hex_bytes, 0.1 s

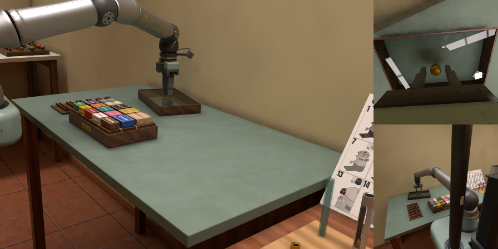R -61 352 1519, 0 100 0, 39 0 -92, 46. Base. Camera 411, 1 31 95, 100 -4 0

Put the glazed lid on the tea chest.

8007F980A8007FC81CF1C800800800
